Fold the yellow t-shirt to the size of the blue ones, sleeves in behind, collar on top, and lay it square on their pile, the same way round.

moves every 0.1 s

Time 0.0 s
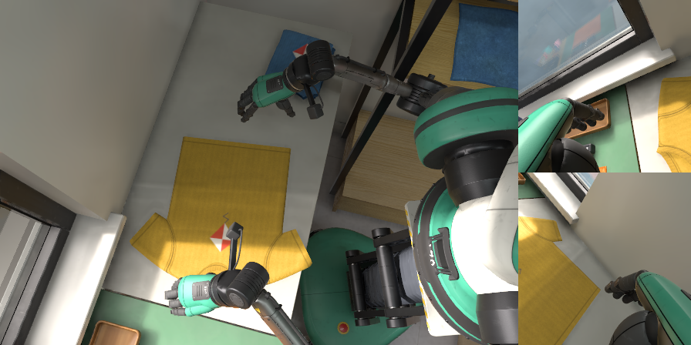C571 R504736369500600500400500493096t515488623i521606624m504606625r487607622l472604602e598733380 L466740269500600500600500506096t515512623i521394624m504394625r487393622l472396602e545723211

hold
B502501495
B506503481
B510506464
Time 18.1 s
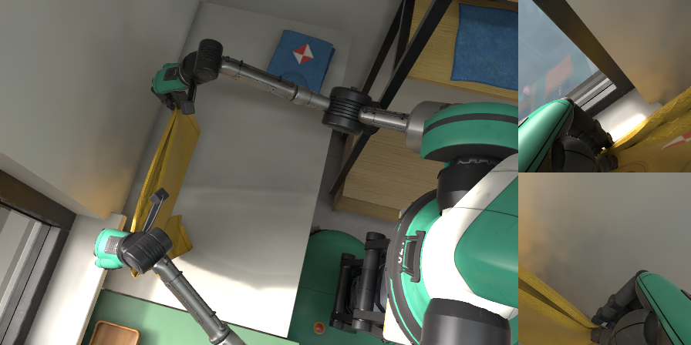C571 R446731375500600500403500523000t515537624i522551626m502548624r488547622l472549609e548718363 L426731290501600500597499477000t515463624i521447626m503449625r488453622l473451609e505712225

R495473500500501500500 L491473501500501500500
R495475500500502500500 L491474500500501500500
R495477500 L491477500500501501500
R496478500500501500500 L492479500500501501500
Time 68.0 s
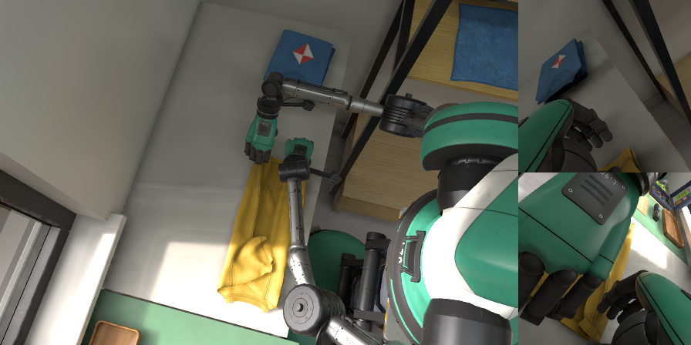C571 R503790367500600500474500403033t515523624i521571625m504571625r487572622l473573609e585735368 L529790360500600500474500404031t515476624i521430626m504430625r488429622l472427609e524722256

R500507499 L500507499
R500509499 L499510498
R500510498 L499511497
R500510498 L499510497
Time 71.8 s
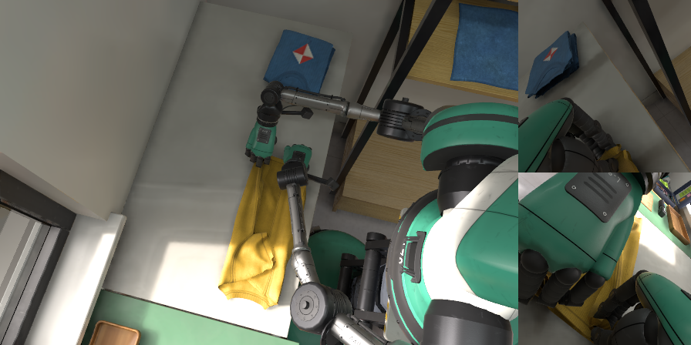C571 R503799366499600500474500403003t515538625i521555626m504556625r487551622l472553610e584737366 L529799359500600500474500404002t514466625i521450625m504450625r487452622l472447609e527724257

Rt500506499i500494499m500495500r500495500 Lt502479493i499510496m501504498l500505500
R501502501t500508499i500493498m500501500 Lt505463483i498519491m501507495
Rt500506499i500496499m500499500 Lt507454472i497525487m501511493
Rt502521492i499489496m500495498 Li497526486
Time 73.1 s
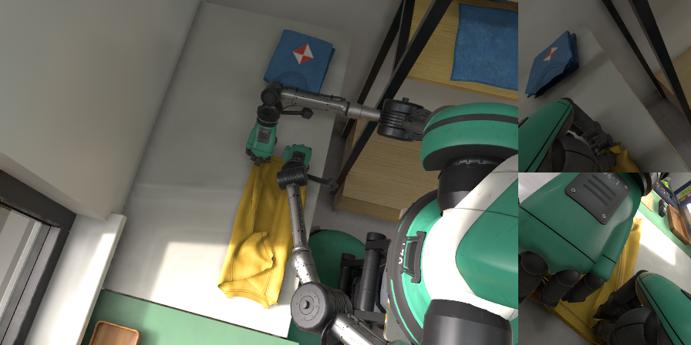C571 R503799366500600500474500403000t515545624i521553626m502552624r487547622l472549610e584737366 L529799359500600501474500404000t515459623i522449626m506450625r487453621l472451609e528724257

L499502499
hold
R500503501
L500503500
R500502501
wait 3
R500498501 L499498499
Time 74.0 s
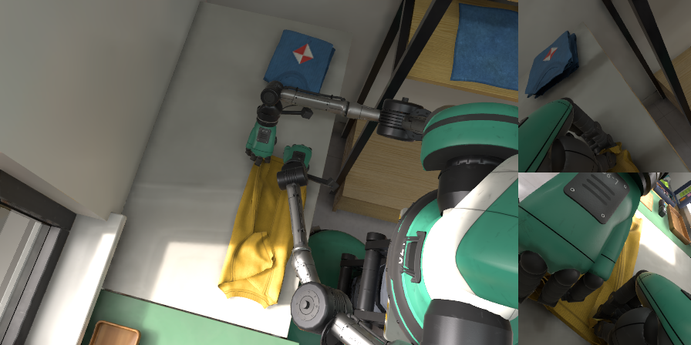C571 R503799366500600500474500403000t515545623i521553626m502552624r487547622l472549610e584736366 L529799359500600500474500404000t515459623i522449626m506450625r487453621l472451609e528724257

R500493500 L499494498
R500489499 L499489498
R500486498 L499486498
R500484497 L499485497
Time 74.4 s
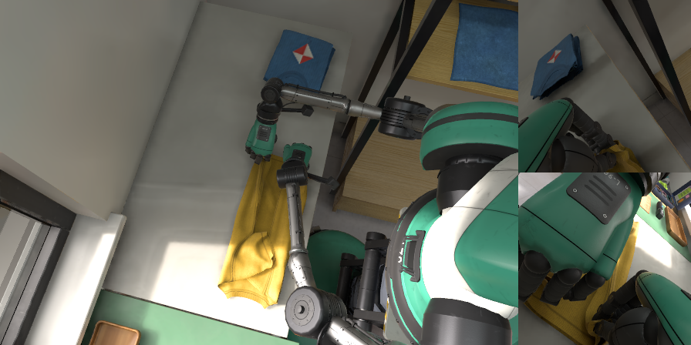C571 R503794365500600500474500403000t514546623i521553626m502552625r487547622l472549610e585736367 L528794358500600500474500404000t515459623i522449626m506450625r487453621l472451609e525724255

R499484496501500500500 L499485496501500500500
R499487496 L499487496
R499490496501499499500 L499490497501500499500
R500494498 L499494498
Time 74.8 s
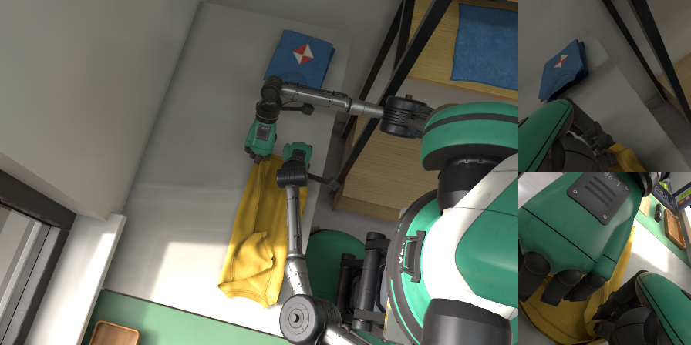C571 R503789364500600502475502403000t514546623i521553626m502552625r487547622l472549610e586736368 L528789356500600502474502404000t515459623i522449626m506450625r487453621l472451609e522723251

R500498500500500500500 L500498499
R500500500
hold
hold
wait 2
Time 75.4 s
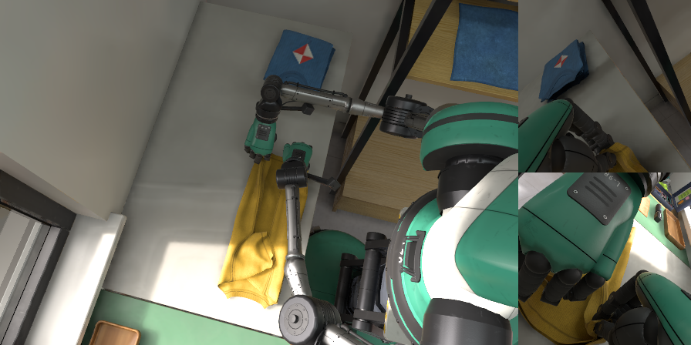C571 R503789364500600502474502403000t514546623i521553626m502552625r487547622l472549610e586736368 L528789356501600502474502404000t515459623i522449626m506450625r487453621l472451609e522723251

R499493497 L499493497
R498487494 L499487494
R497484491 L498484491
R496483489 L498483490
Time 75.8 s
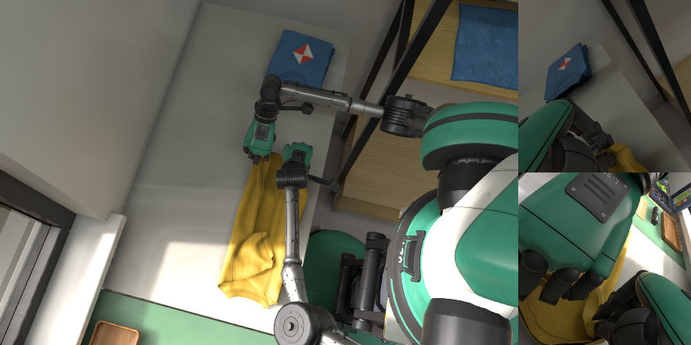C571 R502783361500600502474502403000t514546623i521553626m502552625r487547622l472549610e586736368 L527783353500600502474502404000t515459623i522449626m506450625r487453621l472451609e519722248

R496481487 L498481488501500500500
R495481486501500499500 L498480487
R495481485 L497481485
R495481483 L496481484e488493482
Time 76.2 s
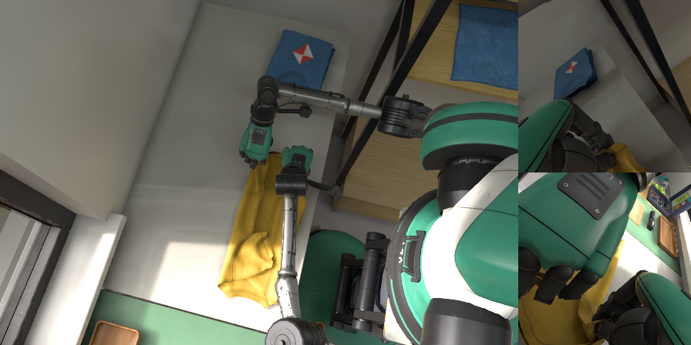C571 R500775355501600503474503403000t514546623i521553626m502552625r487547622l472549610e584736367 L526775347500600503474503404000t515459623i522449626m506450625r487453621l472451609e515721240

R494481481500500500500 L496481481501500499500
R493481479501500500500 L496482479
R493482478 L495483478501500499500
R494484477501500499500 L494483477
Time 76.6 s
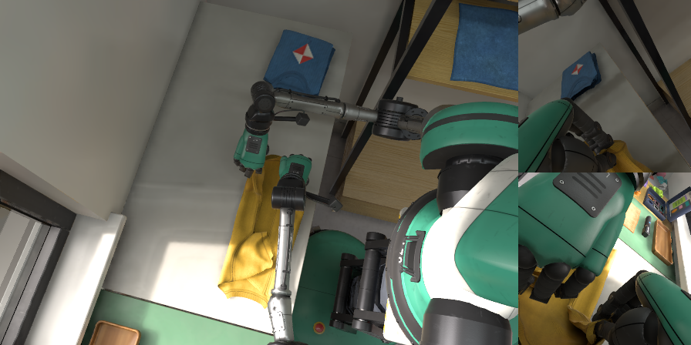C571 R497767346501600504474504403000t514546623i521553626m502552625r487547622l472549610e581736366 L524767338501600505474505404000t515459623i522449626m506450625r487453621l472451609e510719231

R493485476 L494485476501500499500
R493487476501500500500 L495488475
R493489476501500500500e488502489 L495490475501500500500
R493491476501500499500 L495491476501500500500
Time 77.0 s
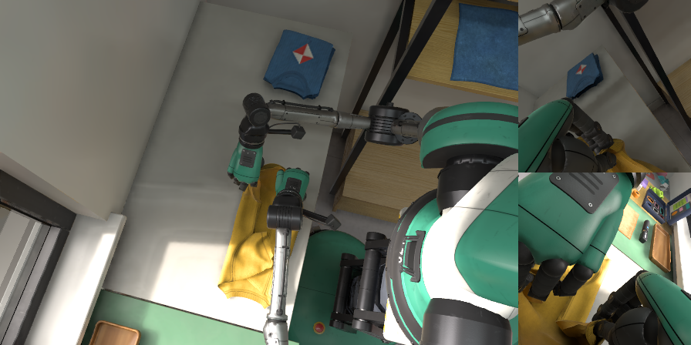C571 R494762335502600506474506404000t514546623i521553626m502552625r487547622l472549610e575736362 L521762328501600507474507404000t515459623i522449626m506450625r487453621l472451609e508717219

R493492476502500499500 L495492477501500499500
R493494477 L495494478501500499500
R493495479501500500500 L495495479
R494496480501500500500 L496496480501500499500
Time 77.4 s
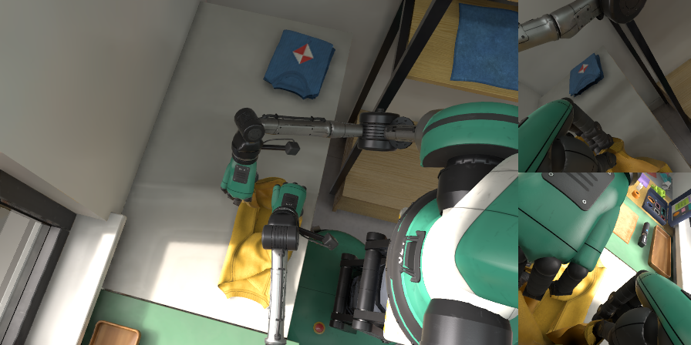C571 R491759326502600509474509404000t514546623i521553626m502552625r487547622l472549610e570736359 L519759318502600509474509404000t515459623i522449626m506450625r487453621l472451609e508716208

R495497482 L497497482
R496498485501500500500 L497498484501501500500
R498499491 L498499491
R499499497
